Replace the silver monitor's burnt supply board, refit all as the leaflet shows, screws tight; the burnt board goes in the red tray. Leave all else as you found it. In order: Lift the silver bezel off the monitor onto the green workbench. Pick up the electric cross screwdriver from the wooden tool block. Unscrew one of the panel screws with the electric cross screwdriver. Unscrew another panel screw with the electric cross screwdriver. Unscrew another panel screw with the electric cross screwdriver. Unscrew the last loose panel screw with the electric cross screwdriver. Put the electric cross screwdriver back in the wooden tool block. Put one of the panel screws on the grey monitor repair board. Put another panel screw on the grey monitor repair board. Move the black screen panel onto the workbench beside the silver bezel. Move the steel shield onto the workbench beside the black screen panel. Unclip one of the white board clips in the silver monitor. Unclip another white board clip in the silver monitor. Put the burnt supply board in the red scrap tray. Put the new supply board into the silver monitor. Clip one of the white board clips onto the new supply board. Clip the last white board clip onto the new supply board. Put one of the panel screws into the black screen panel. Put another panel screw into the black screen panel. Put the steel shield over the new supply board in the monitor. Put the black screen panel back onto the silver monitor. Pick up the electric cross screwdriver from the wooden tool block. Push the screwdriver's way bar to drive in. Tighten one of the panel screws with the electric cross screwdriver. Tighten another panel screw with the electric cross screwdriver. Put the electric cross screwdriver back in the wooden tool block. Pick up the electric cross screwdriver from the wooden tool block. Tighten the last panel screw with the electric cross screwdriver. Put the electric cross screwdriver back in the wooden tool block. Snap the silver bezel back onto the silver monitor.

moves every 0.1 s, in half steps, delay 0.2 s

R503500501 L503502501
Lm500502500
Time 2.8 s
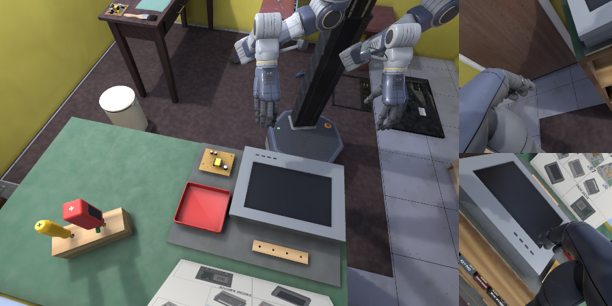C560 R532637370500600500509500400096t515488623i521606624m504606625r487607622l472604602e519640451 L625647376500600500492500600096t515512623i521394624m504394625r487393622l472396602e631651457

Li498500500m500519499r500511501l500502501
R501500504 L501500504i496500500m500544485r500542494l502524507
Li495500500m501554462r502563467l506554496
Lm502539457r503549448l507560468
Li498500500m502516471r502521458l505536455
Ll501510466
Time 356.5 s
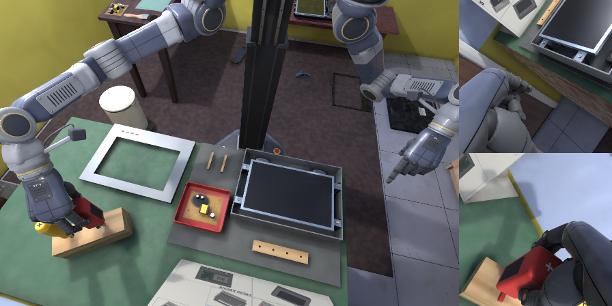C560 R413634283500600501538500408036t515521624i524572625m506572625r491540560l479540554e417601379 L626648326500600500561500579072t515513623i515394624m506456575r490460566l479461560e635642405

R501440502
R501420504r499501499l500501499e497448492
R508414504
R536430511500506500500
R569456515499510498500t503539484r500501499l500501499
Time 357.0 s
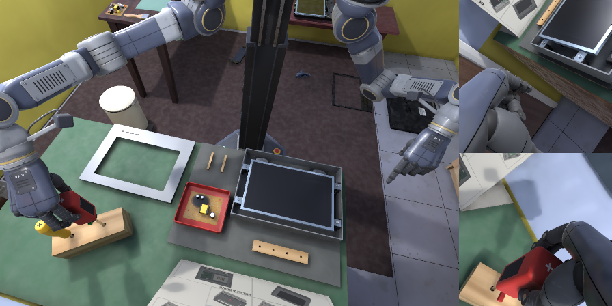C560 R413621283500600500538500408036t515521624i524572625m506572625r490541557l479540552e417594378 L626648326500600500561500579072t515513623i515394624m506456575r490460566l479461560e635642405

R591482523500514500500
R602496525500516500500e490510520
R607502525501518497500e493502515
R607502525501518497500e499498503
R607500525502516499500e504496492
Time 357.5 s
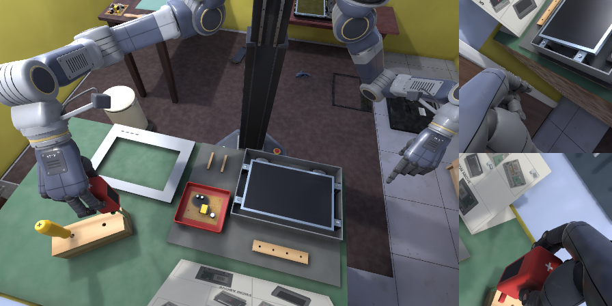C560 R434613288500600500527500404035t514521624i524572625m506572625r490542556l478542551e414593383 L626648326500600500561500580072t515513623i515394624m506456575r490460566l479461560e635642405

R607502525499516498500e508492482
R605502526499516498500e512488474
R607502525501516497500e517482464
R607502525501516497500e524476455
R607502525502518499500e529478449
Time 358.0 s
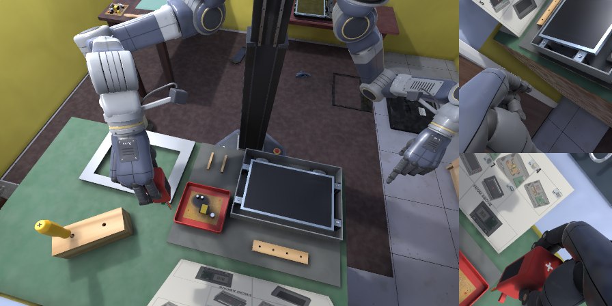C560 R464614295501600500511500401035t514521624i524572625m506572625r490542556l478542551e415592381 L626648326500600500561500580072t515513623i515394624m506456575r490460566l479461560e635642405

R605502526502518499500e539474442
R604502524501516497500e545474437
R604500524499516498500
R601504526500516500500
R580510520502514499500
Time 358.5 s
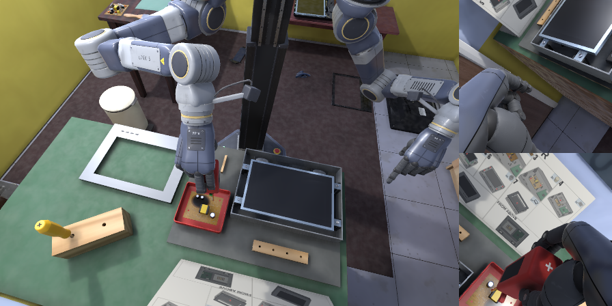C560 R493615301503600501495501400035t514521624i524572625m506572625r490542556l478542551e424586367 L626648326500600500561500579072t515513623i515394624m506456575r490460566l479461560e635642405

R553516513502508499500
R524512508500504500500
hold
R497498503499500498500
Re500494500
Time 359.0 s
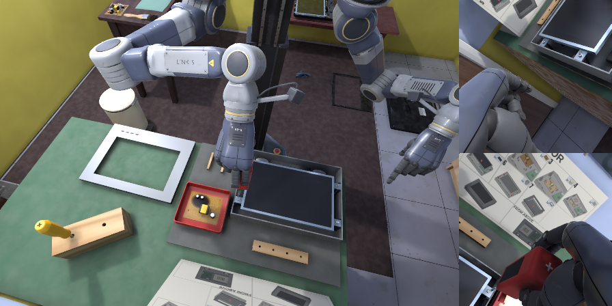C560 R509618305502600501486501401035t514521624i524572625m506572625r490542556l478542551e437584355 L626648325500600500561500579072t515513623i515394624m506456575r490460566l479461560e635642405

R499500503 Le503496497
Re502496499
hold
hold
hold
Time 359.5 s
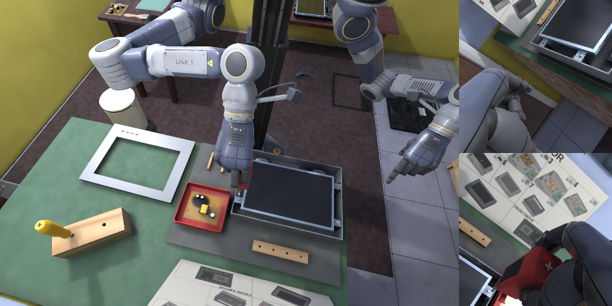C560 R509617305503600501487501401035t514521624i524572625m506572625r490542556l478542551e437584355 L626648326500600500561500580072t515513623i515394624m506456575r490460566l479461560e635642405

hold
R497500503
hold
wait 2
R499512504 Le512506492
R498526505497500499500
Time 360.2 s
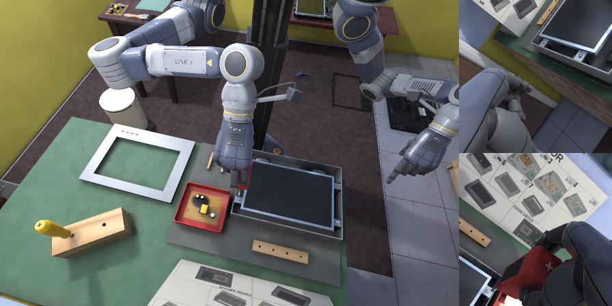C560 R509618305503600501487501401035t514521624i524572625m506572625r490542556l478542551e437584355 L626648326500600500561500580072t515513623i515394624m506456575r490460566l479461560e635642405

R498528505
R499522503
R499514503
hold
hold
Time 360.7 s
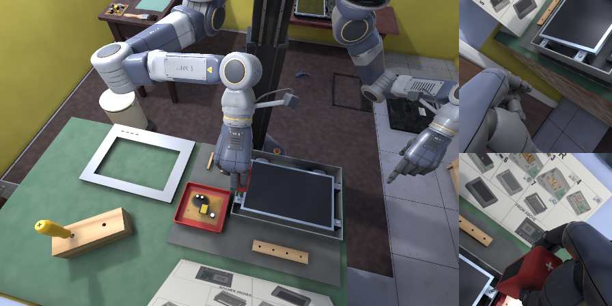C560 R509622305504600499487500401035t514521624i524571625m506572625r490542556l478542551e436588356 L626648326500600500561500579072t515513623i515394624m506456575r490460566l479461560e636643405

hold
hold
hold
R497514503
hold
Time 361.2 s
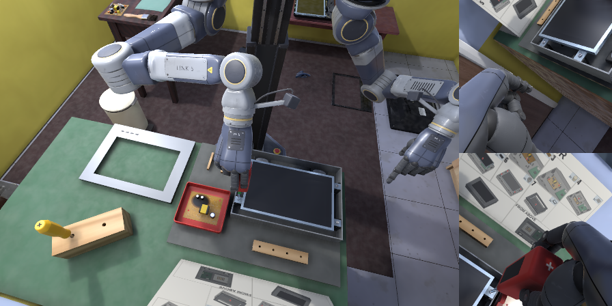C560 R509622305504600499487500401035t514521624i524571625m506572625r490542556l478542551e436588356 L626648326500600500561500579072t515513623i515394624m506456575r490460566l479461560e636643405

R497514503
R497516503
hold
R497516503
R497518503
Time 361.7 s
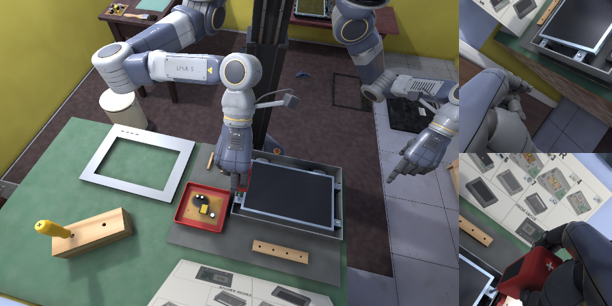C560 R509622305504600499487499401035t514521624i524571625m506572625r490542556l478542551e436588356 L626648326500600500561500580072t515513623i515394624m506456575r490460566l479461560e636643405

Rt506539485r500501500
R497518503
hold
R497520503
hold
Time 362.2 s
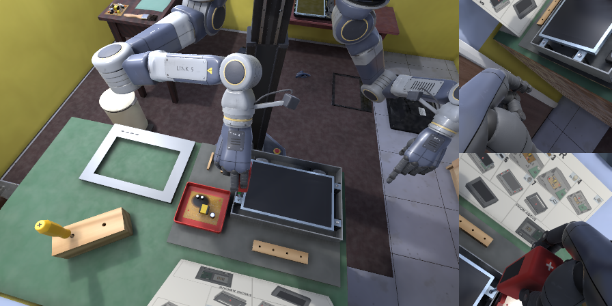C560 R509623305504600499487499401035t514521624i524571625m506572625r490543556l478542551e436588356 L626648326500600500561500580072t515513623i515394624m506456575r490460566l479461560e636643405

R497520503
R497522503
hold
hold
R497520503
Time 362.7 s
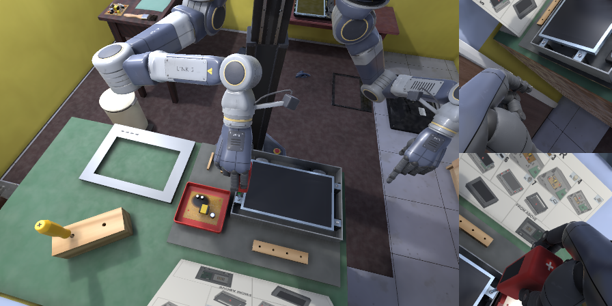C560 R509623305504600499487499401035t514521624i524571625m506572625r490543556l478542551e436589356 L626648326500600500561500580072t515513623i515394624m506456575r490460566l479461560e636643405

hold
hold
hold
hold
hold
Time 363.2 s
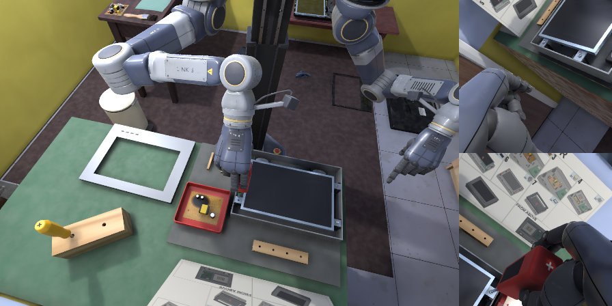C560 R509623305504600499487499401035t513521624i524571625m506572625r490543556l478542551e436589356 L626648326500600500561500580072t515513623i515394624m506456575r490460566l479461560e636643405

Rt514540485i497482494m498478492
hold
Rt517540485i497483495
hold
Rt519541485i497484495
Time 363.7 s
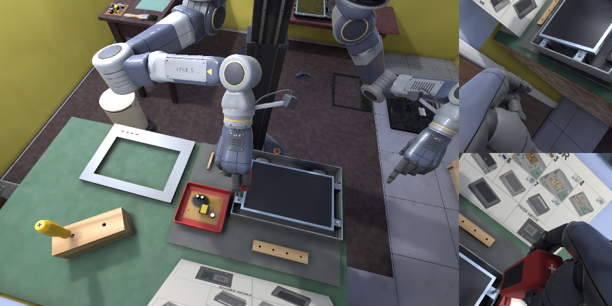C560 R509623305505600499489499401034t506521623i524568625m507573625r490544556l478542551e436589356 L626648326500600500561500580072t515513623i515394624m506456575r490460566l479461560e636643405

R492518503503506501500
Rt521541485m498477492
hold
Rt522542484
hold
Rt523542483m497477491
R494514502503500501500
R494508502503488501500
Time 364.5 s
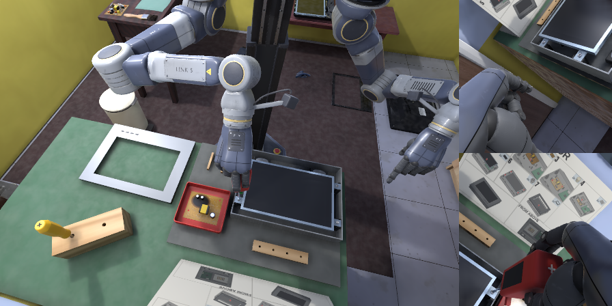C560 R509623305505600499489499401035t506521623i524568625m508573625r490544556l478542551e436589356 L626648326500600500561500579072t515513623i515394624m506456575r490460566l479461560e636643405

R494502502500480500500e482500515
R494500502500478500500 Le501496497
R497500503500476500500t520542483i497482494m499478492
R497498503500476500500e484504514
R499498503500480500500 Le503496497
